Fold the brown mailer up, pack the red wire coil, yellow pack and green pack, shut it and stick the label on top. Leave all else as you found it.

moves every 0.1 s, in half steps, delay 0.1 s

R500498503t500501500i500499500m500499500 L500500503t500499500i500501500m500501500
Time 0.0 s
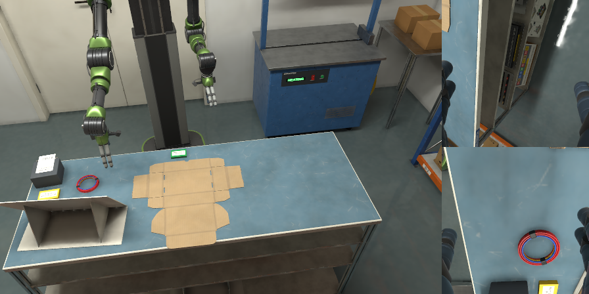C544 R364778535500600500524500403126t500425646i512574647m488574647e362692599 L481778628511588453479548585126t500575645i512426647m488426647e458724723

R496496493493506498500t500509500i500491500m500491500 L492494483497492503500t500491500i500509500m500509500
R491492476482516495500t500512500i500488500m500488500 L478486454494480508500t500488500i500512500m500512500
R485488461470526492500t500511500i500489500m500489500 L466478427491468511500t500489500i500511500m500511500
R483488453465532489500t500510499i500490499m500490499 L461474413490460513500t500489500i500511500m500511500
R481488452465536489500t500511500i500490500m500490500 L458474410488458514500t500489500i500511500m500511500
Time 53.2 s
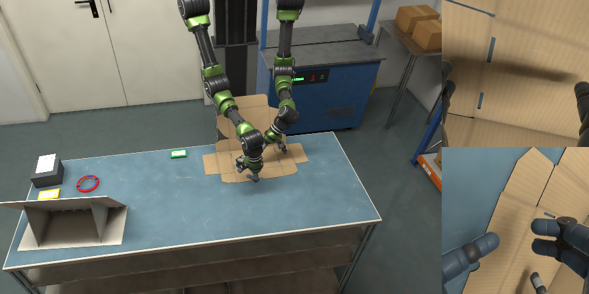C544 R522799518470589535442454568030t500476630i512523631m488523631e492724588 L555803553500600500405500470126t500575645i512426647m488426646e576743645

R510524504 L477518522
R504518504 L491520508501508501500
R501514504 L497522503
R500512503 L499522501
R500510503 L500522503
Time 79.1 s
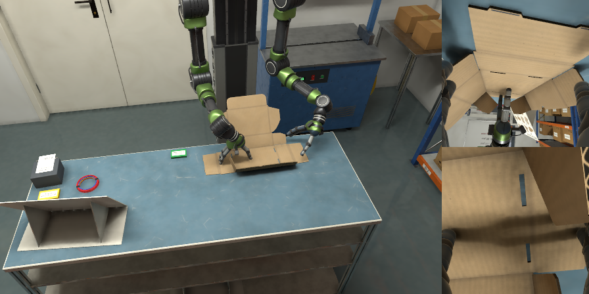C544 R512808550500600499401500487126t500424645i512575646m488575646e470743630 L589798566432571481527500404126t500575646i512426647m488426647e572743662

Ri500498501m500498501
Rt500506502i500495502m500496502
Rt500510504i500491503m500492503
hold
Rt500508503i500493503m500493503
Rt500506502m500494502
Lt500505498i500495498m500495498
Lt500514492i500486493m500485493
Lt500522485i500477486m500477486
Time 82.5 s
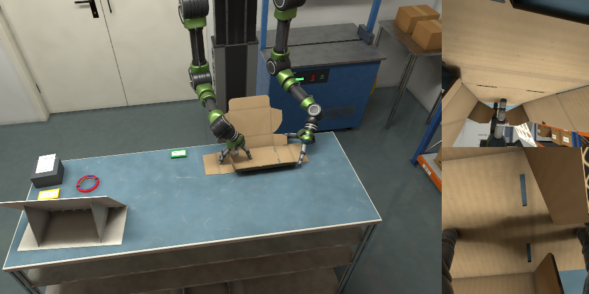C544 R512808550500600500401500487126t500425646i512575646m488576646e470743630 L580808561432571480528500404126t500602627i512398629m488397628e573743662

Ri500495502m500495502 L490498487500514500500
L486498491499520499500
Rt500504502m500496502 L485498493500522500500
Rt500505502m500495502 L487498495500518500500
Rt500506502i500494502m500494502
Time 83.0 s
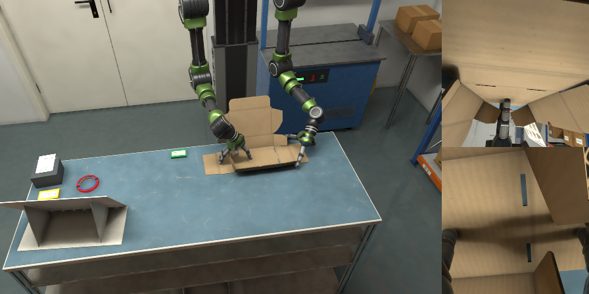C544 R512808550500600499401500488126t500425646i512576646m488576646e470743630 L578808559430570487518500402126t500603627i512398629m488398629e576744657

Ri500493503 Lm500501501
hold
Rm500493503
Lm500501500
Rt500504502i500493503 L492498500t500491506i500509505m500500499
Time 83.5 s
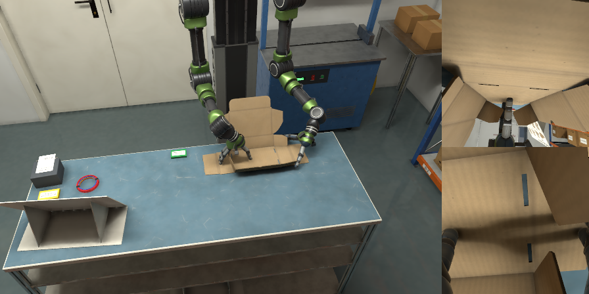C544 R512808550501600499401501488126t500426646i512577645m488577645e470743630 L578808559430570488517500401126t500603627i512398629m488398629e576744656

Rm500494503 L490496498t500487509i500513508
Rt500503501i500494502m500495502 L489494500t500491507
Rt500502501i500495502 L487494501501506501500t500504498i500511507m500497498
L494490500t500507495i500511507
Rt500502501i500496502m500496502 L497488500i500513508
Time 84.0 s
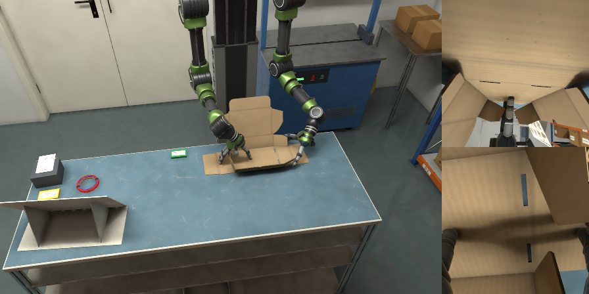C544 R512808550500600499401500489126t500425646i512576646m488576646e470743630 L577807559429570489515500401126t500598631i512412638m488399630e576744656

Rt500503501i500495502m500496502 L497488500t500503497i500512507
Rt500504502m500495502 L496490498500500503500i500511505
L494494500498500504500t500498502i500499500m500502502
Rt500503502m500496502 L493494498500500506500t500491507i500505501m500507505
Rt500503501 L493494498t500484511i500511503m500512509
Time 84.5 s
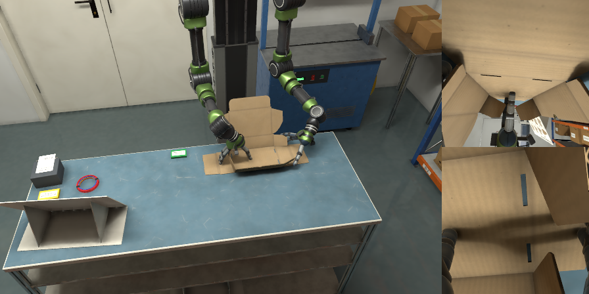C544 R512808550500600499401500488126t500425646i512576646m488576646e470743630 L576805559428568489515500401126t500602628i512424645m488398629e576744656

Rt500504501m500495502 L493494498500500503500t500484510i500517505m500513509
L493494498498500504500t500487507i500517505m500513507
L492496500498500504500t500483507i500519504m500519508
Rt500502501m500496502 L484496498498500507500t500482508i500518502m500520508
Ri500496502 L473496495498500510500t500486506
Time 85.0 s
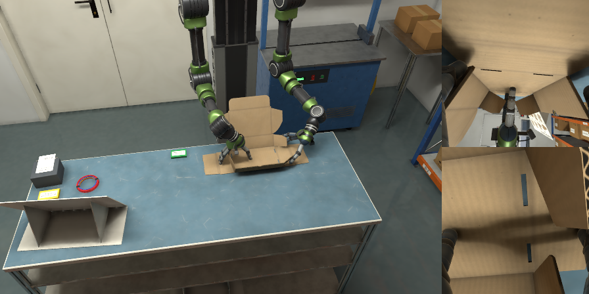C544 R512808550500600499401500488126t500426645i512576646m488576646e470743630 L575803559426566489515500401126t500580641i512442650m488419641e576744657

Rt500501501 L461494494498500513500t500476508i500524495m500524509
Rm500497501 L453494492498500516500t500479506i500521496m500522508
Ri500497501 L448494492498500513500t500477505i500513496m500519506
L442498492498500510500t500479500i500502499m500520502
L439498492t500482498m500514499
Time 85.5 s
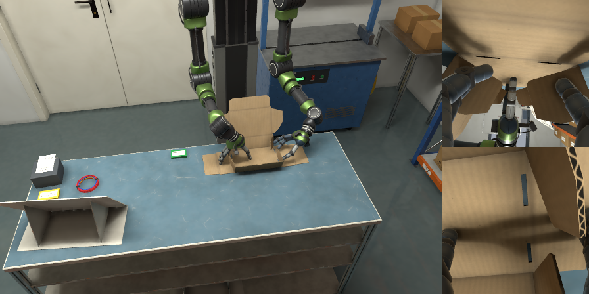C544 R512808550501600499401500488126t500426646i512576646m488576645e470743630 L568802558420559488515500401078t500552650i512468647m488445651e576744657

Rt500503501i500495502m500495502 L439498492t500487497m500511498
Rt500506502i500493503m500493503 L441496490500500503500t500490496i500498500m500509497
Rt500507502i500492503m500492503 L442496492t500497497i500494500
L452498490t500505499i500491501m500499498
Rt500506502i500493503m500493503 L469500494t500510500i500489500m500494499
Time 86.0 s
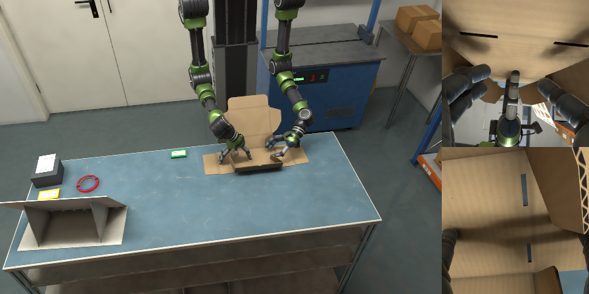C544 R512808550500600499401500488126t500426646i512576646m488576645e470743630 L556801556419558488514500401053t500534645i512464647m488462648e576744659

Rt500505502 L486500497t500511500i500491500m500492499
Rt500504502i500495502m500495502 Lt500510500i500492500m500493500
Rt500503502 Lt500508500i500493500m500494500
Rt500502502i500496502m500496502 Lt500506500m500495500
Rt500502501 Lt500505500i500496500
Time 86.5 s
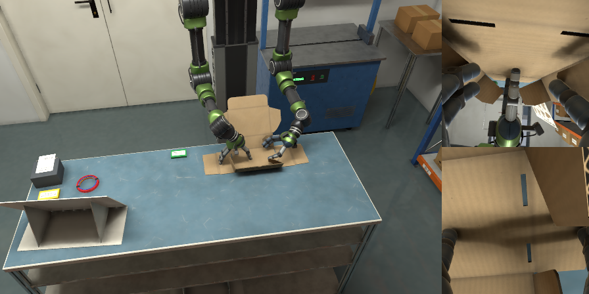C544 R512808550500600499401500488126t500425646i512576646m488576646e470743630 L553801556419557488514500401076t500547646i512454647m488453647e576744659

Rt500504501i500495502m500495502 Li500496500
L500502500m500498500
Rt500503501i500496502m500496502 Lt500502500
Rt500502501
Ri500496501m500497501 Lt500502500
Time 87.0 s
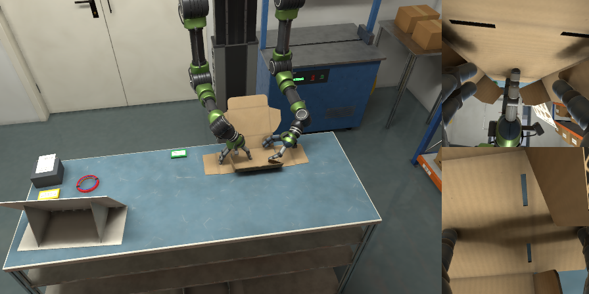C544 R512808550500600499401500488126t500425645i512576646m488576646e470743630 L553801556419557488514500401083t500550646i512451647m488450647e576744659

Rt500501501i500497501
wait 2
Rt500505502i500494503m500494503 L532498505
Rt500508502i500492503m500492503 L565494510t500502500i500497500m500499500
L592486512t500503500m500498500
Rt500506503i500493503 L597478512i500496500m500497500
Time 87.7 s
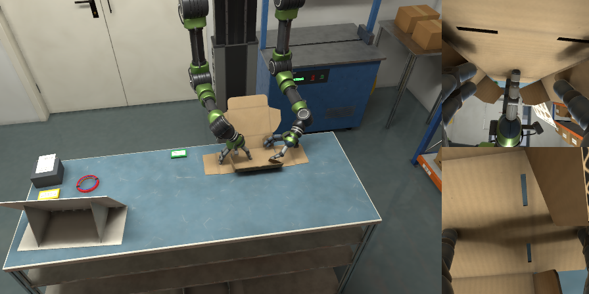C544 R512808550500600499401500488126t500426646i512576646m488576646e470743630 L557801557419557488514500401084t500551646i512450647m488449647e576744659

Rt500504502i500494502m500494502 L595466512
Rt500503502i500495502m500495502 L590454513
L583442512
Rt500506502i500493503m500493503 L575438511
Rt500507503i500492503m500492503 L552454508
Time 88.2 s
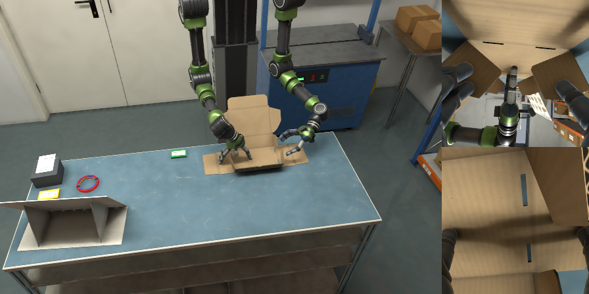C544 R512808550500600499401500488126t500425646i512576646m488576645e470743630 L576794559419557488515500401090t500554646i512447647m488447647e576744656

hold
L508492500
Ri500493503m500493503
hold
hold
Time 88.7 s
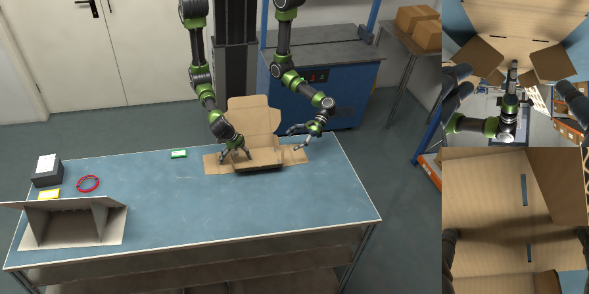C544 R512808550501600499401500488126t500426646i512576646m488576646e470743630 L583788560419557488514500401090t500554646i512447647m488447647e577744655

Rt500506502 L504498496492512491500t500493500i500507500m500507500
Rt500505502 L511496495482522484500t500489500i500510500m500511500
Rt500504501i500494502m500494502 L517494492475532477500i500511500
L519494490474534475500t500489500i500511500m500511500
Rt500503501i500495502m500495502 L520494489474536475500t500489500i500511500m500511500
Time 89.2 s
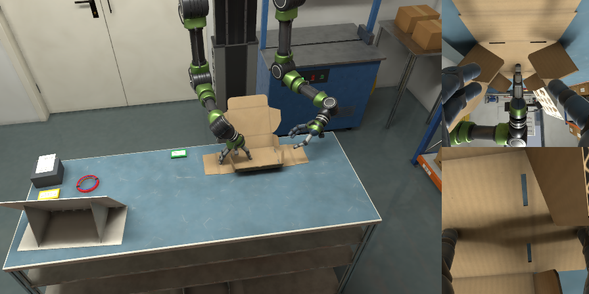C544 R512808550500600499401500488126t500426646i512576646m488576646e470743630 L585787559423563492502490401071t500544646i512456647m488456647e579744653

L519494490474536475500t500489500i500512500m500512500
Rt500505502i500494503m500494503 L519492490472536474500t500497499i500502499m500502499
L517492492472536474500t500490497i500508498m500508498
Rt500504502 L519494490472536474500t500498499i500502499m500502499
Rt500503502i500495502m500495502 L519496493474538475500t500490498i500508499m500508499
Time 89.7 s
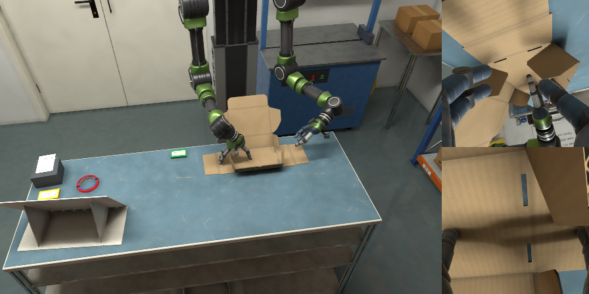C544 R512808550500600499401500488126t500426646i512576646m488576646e470743630 L589786558434575497474473407046t500531645i512468646m488468646e582743648

Rt500502501 L519498493474538475500t500501501i500501501m500501501
Ri500496501m500496501 L519500493472538477500t500495500i500504500m500504500
Rt500501500i500497501 L519504493472538477500t500504502i500499501m500499501
Rm500497501 L518508496472538480500t500503501
Rt500503501i500495502m500495502 L518516499474540481500
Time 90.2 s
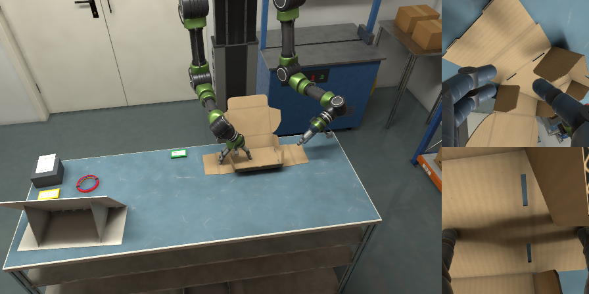C544 R512808550500600499401500488126t500425645i512576646m488576645e470743630 L593787557447585497446463424040t500528645i512471646m488471646e584743644

Rt500506503i500493503m500493503 L518522502473540484500i500499500
L518534505473542487500
Rt500505502 L518544507475542491500
Rt500506502 L518552510475544494500
L517558512476544495500
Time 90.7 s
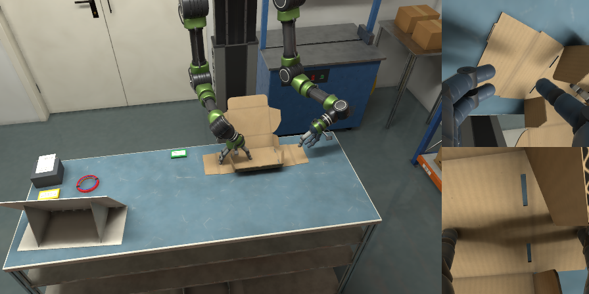C544 R512808550501600499401500488126t500426646i512576646m488576646e470743630 L597793557454589494424458451043t500531646i512470647m488471647e587742640

L508552511480538497500
Rt500504502i500494503m500494503 L496542507486530497500
Ri500494502 L487536504490524498500
Rt500503501i500495502m500495502 L483530502492520497500
Rt500502501 L484522501
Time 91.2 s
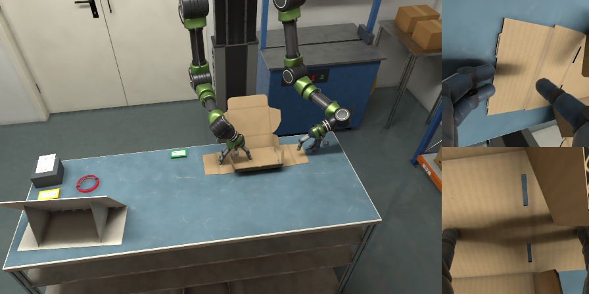C544 R512808550500600499401500488126t500426646i512576646m488576646e470743630 L598802559455589494414455476044t500531646i512470647m488471647e590741636

Ri500496501m500496501 L484512501
Rt500501500i500497501 L486506500
Rt500502501i500496502 L486502500
Rt500505502i500494503m500494503 L486502500
Rt500508503i500492503m500491503 L486504500
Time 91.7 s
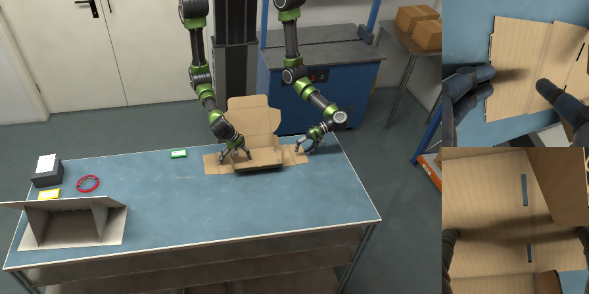C544 R512808550500600499401500488126t500425645i512576646m488576645e470743630 L595804559455589494413455480045t500531646i512470647m488468647e590741635

Rt500507503m500492504 L486504500
Rt500505502i500493503m500493503 L489504500500500503500m500504500
Rt500504502 L490496501i500503500m500505500
Rm500494502 L492488500i500504500m500507500
Rt500503501i500494502 L490478501i500505500
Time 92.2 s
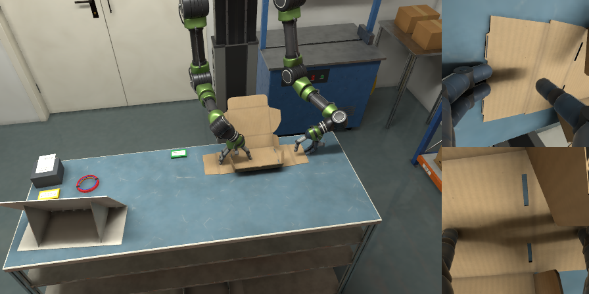C544 R512808550501600500401501488126t500426646i512576646m488576646e470743630 L595804559456589495413455480048t500531646i512467647m488465647e589741635

Rt500502501i500495502m500495502 L489468500i500506499m500510499
L483462500i500507499m500511498
Rt500503501 L476460498i500508499m500512498
Rt500504501i500494502m500494502 L468460498i500509499m500513498
L460464496i500510499m500514498
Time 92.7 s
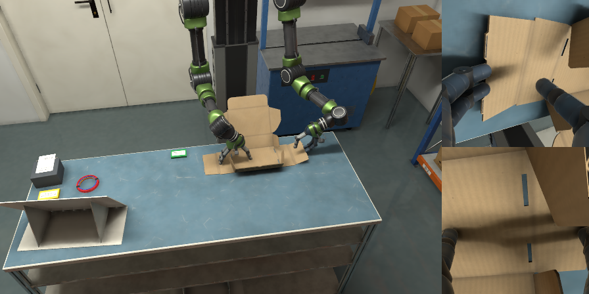C544 R512808550501600499401501488126t500426646i512577645m488577645e470743630 L593797559456590494413456480049t500531646i512466647m488465647e588741637

L455468496i500510498m500515497
Rm500494503 L456474495i500511498m500516497
Rt500504502i500493503m500493503 L479488498m500516497
Rt500505502 L508504503i500506500
Rt500504502 L538524505i500502501m500506500
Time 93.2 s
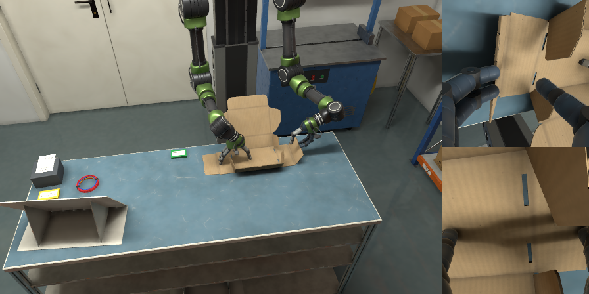C544 R512808550500600499401500488126t500426645i512576645m488576645e470743630 L588790558456590495412456480037t500531646i512475645m488478645e586742639

L551540507i500501501m500494502
L547558505i500496501m500490502
Rt500504502 L534566504i500494501m500490502
L517554503i500494501
Rt500505502
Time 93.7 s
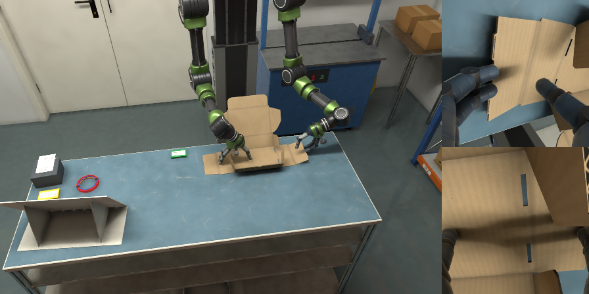C544 R512808550500600499401500488126t500425646i512576646m488576645e470743630 L596800559454589495413454480042t500531646i512473646m488472646e589741636

Rt500506502m500493503 Li500498500
Ri500493503
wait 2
Rt500504501i500494502m500494502 L496508501
Rt500503501i500495502m500495502 L493514501
Rt500502501i500496502m500496502 L487514501
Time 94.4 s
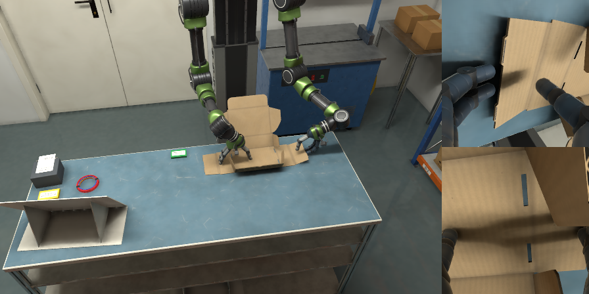C544 R512808550500600500401500488126t500426645i512576646m488576646e470743630 L597803559455589494413454480044t500531646i512470647m488470647e590741635

Rt500502501 L483506500
Rt500501501 L483492500
L483478500
Ri500497501m500497501 L484468498
L480466497
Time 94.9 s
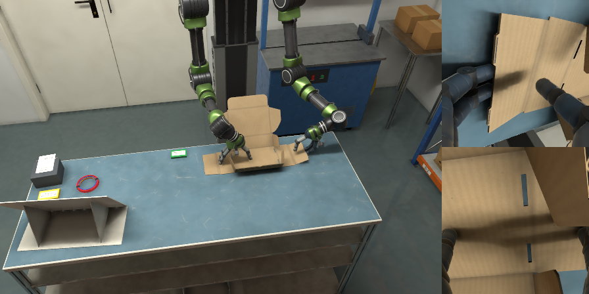C544 R512808550500600499401500488126t500425645i512576646m488576646e470743630 L594803560455589495413454480044t500531646i512470647m488470647e589741636

L475478497
L469494497
Rt500502501i500496502m500495502 L465510495
Rt500504501i500495502 L465520495
Rt500504502i500494503m500494503 L461526494
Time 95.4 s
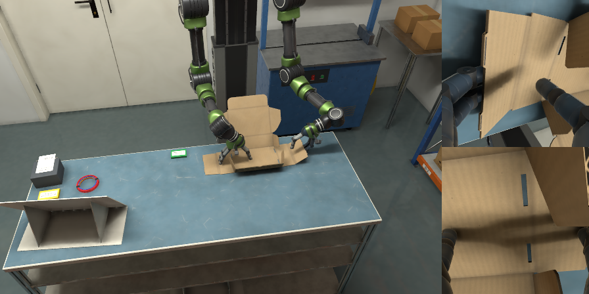C544 R512808550500600500401500488126t500425645i512576645m488576645e470743630 L589800559455589495413455480044t500531646i512470647m488469647e587742638

L459524495m500501499
Ri500495502m500495502 L466508496
Rt500502501 L475490497m500501499
Ri500496501m500496501 L483470497
L483458497m500503500
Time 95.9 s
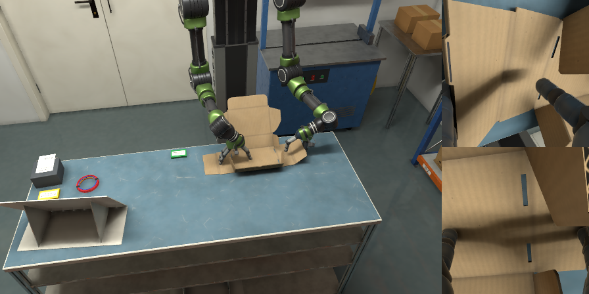C544 R512808550500600499401500488126t500425646i512576646m488576646e470743630 L582803558455589495413455480045t500531646i512470647m488468646e585742639

Rt500503501i500495502m500495502 L480450497
Rt500506502i500493503m500493503 L475446497m500504500
Rt500509503i500490504m500490504 L466444496m500505500
L456444495i500502500
Rt500508503i500491504m500491504 L446448493i500501500
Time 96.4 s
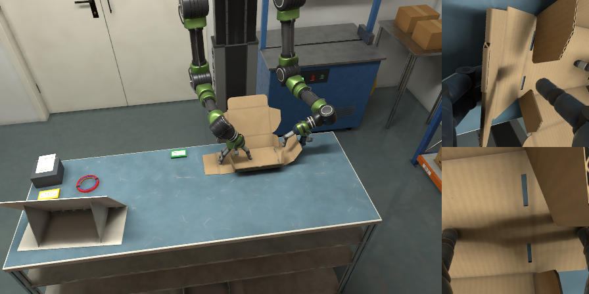C544 R512808550500600500401500488126t500426646i512576645m488576645e470743630 L578793558455589494413455480045t500531646i512469647m488468647e583743642

Rt500506502i500492503m500492503 L439454492m500505499
Rt500505502i500493503m500493503 L432462490
Rt500504501i500494502m500494502 L431472491
Rt500503501i500495502m500495502 L441482490
Rt500502501i500496502m500496502 L455490493
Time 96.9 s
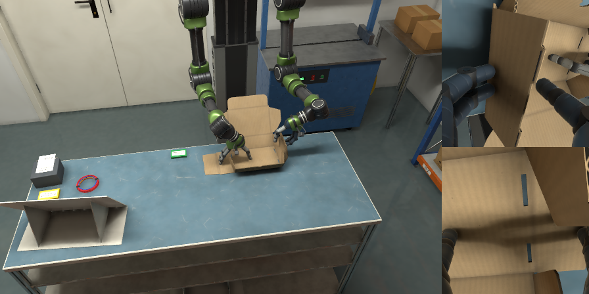C544 R512808550500600499401500488126t500426645i512576646m488576646e470743630 L566784556455589495413455480044t500531646i512470647m488470647e580743644

hold
Rt500501501 L487498498
Ri500497501m500497501
hold
Lm500502500
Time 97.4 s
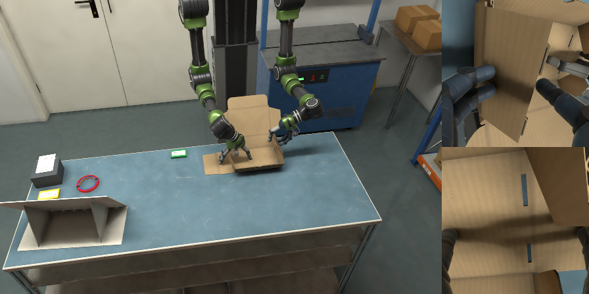C544 R512808550500600499401500488126t500425645i512576646m488576646e470743630 L561783555455589495413455480044t500531646i512470647m488471646e579743645

hold
Rt500503501i500496502m500496502 L500480500500498500500t500506500i500494500m500495500
Rt500504501i500495502m500495502 L504442502m500494500
Rt500504502m500494503 L508404503m500493500
L508382503m500495500
Rt500503502m500495502 L483394494500502497500
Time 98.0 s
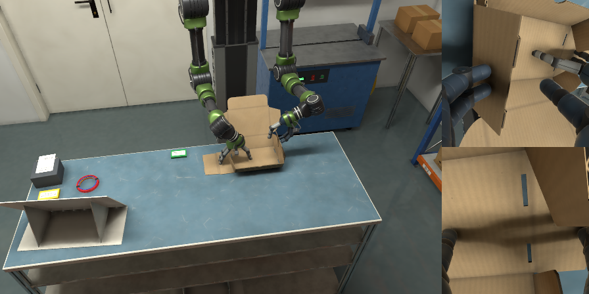C544 R512808550500600499401500488126t500425645i512576646m488576645e470743630 L561776555455589494413455480054t500536646i512465647m488465647e580743645

Rt500502501i500496502m500496502 L441432476497508491500
R496500504 L412480463497512486500m500501500
R497462503 L405518458498512483500
R494422500501500499500 L416544461499510484500
R493388498500504497500 L431562472497506489500
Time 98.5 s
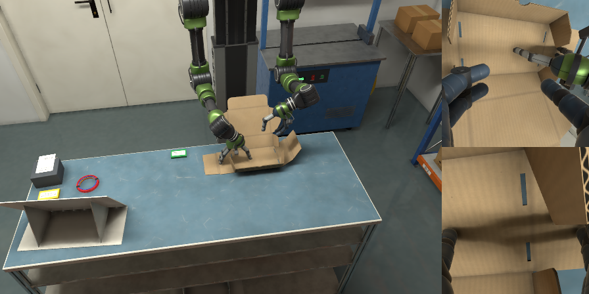C544 R512807550500600500401500488126t500426646i512574647m488574647e470743630 L551764551461592495410460484056t500537646i512464647m488463647e579742639

R486378500502512493500t500498499i500501499m500501499 L445576483497504491500
R477382500503522489500 L459586492
R477406500503524489500 L472578497
R483442500
R492474500 L494524500
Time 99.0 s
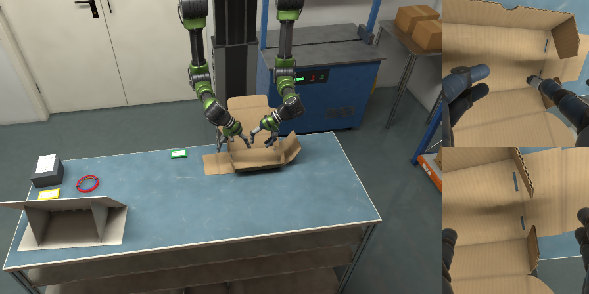C544 R509784549506600501400506497126t500425645i512574647m488574647e469743631 L540778547466594496407466488056t500537646i512464647m488463647e577742637

hold
hold
hold
hold
hold
L500498503
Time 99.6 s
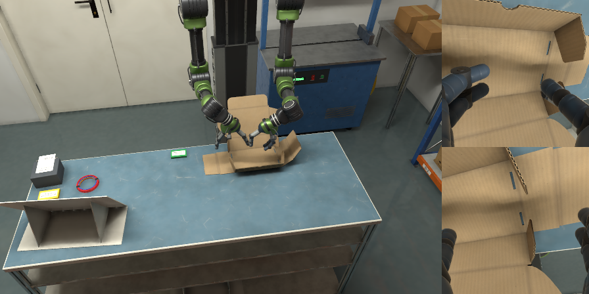C544 R508781549507600501400507500126t500425645i512574646m488574646e469743631 L539782546466594495407466487056t500537646i512464647m488463647e576742637

R500498503
hold
L500498503
hold
R500500503
hold
R499500501500502497500t500496498i500504498m500504498 L500502503
R489498500503514492500t500488493i500512493m500512493 L500512503
R477498500509528486500t500480487i500520487m500520487 L501524501
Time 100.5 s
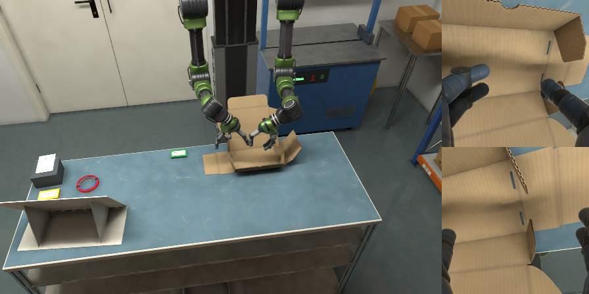C544 R508781549507600501400507501126t500423644i512576646m488576646e469743632 L539781546466594495407466487056t500537646i512464647m488463647e576742637

R468496498512538480500t500474482i500525484m500525484 L501534501
R463494494512544478500t500474480 L500540506
R463494494513546476500t500476479 L498542507500502500500
R466496494513546476500t500480481 L497542506t500504500
R466500496515544478500t500492491 L499540501t500503500
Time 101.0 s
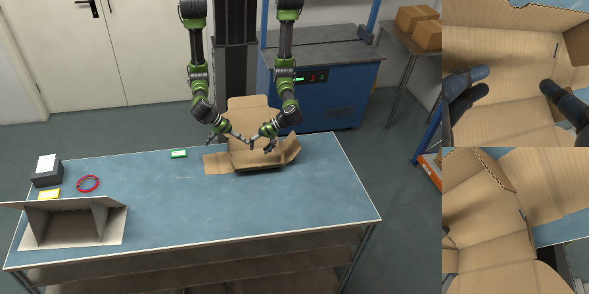C544 R502781548522597505406519528126t500394624i512602629m488602629e468744635 L540788547466594496407465487055t500536645i512464647m488463647e577742638

R468504498516542479500t500501500 L501538501t500501500
R469506499519542479500t500505504 L501538501
R472506499522542479500t500505505 L501538501
R473508501523540481500 L501538501
R474510502524540482500 L501536501
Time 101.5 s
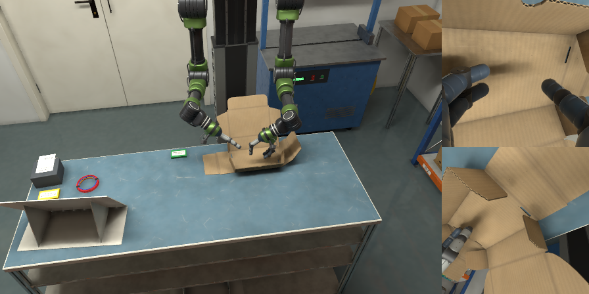C544 R496781548539592509423527557126t500397627i512602629m488602629e467744638 L540796546466594496407466488056t500538645i512464647m488463647e577742637

R477514502526540481500 L501530501
R479514504526538481500 L501522501
R479516504526538481500 L501514501
R482518504527536482500 L500512503
R482518504529536481500 L500512503
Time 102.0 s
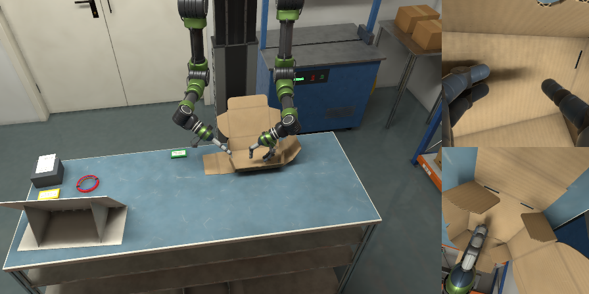C544 R491784548554583512445524580126t500396626i512602629m488602629e468744640 L540802546466594496407466488056t500538645i512464647m488463647e577742636

R484520504529536481500 L500512503
R484520504529536481500 L501512501
R486524505529536481500 L501510501
R491528505529536481500 L501510501
R500538508527536479500 L500514503
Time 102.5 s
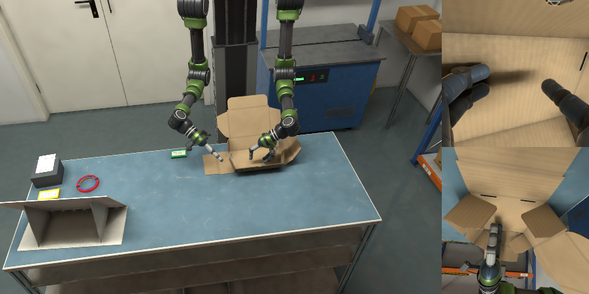C544 R488788548568572513470511595126t500396626i512602629m488602629e468744641 L540804546466594496407466488056t500538645i512465646m488464646e577742636

R522558509523528481500 L499516501
R544572511517520483500 L499520501i500498501
R541562508512512489500 Li500497501
R527536505 Li500495501m500497502
L496516501500502503500i500494502m500496502
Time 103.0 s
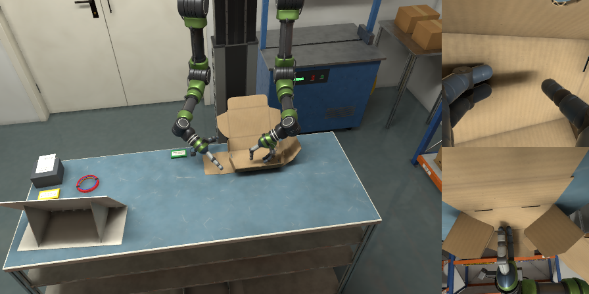C544 R494799550578562510487500599126t500396626i512602629m488602629e468744642 L541805547467594495406467487053t500538645i512468645m488467645e577742636

Li500493502m500495503
Li500492502m500494503
Lm500493503
Li500491502m500493503
Lm500493503
R500500497 Li500490503m500492503
R499500496
Li500489502m500492503
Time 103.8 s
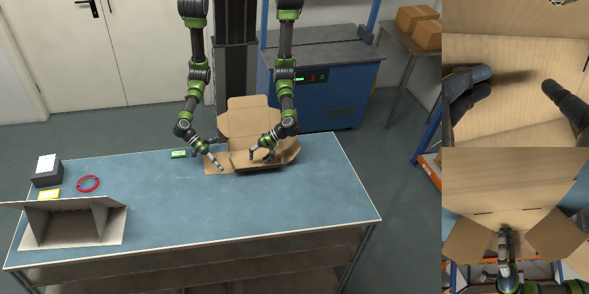C544 R495800550578561510488500599126t500396626i512602629m488602629e468744643 L540804546468595496406467488054t500538645i512467646m488466646e576742635

R500500497 Li500489502m500491503
hold
Li500488502
Lm500491503
R506506500500502500500 Lm500490502
R511516500500508497500 Li500487501
R520526503500512494500
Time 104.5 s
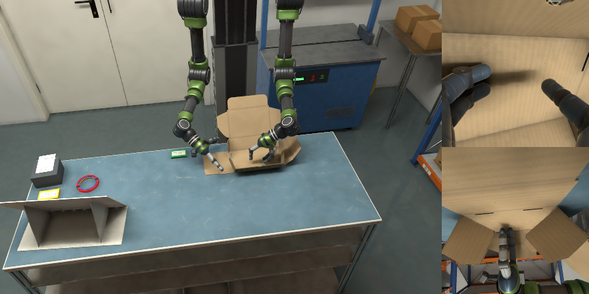C544 R495800550578561509488500599126t500396626i512602629m488602629e468744643 L540804546468595496406468488055t500538645i512466647m488465647e576742635

R524530505502516493500 Lm500490502
R527530505500516494500 Li500487501
R530528505500514494500 Lm500490502
R535522505500510497500 Li500486501
R538516505500506497500
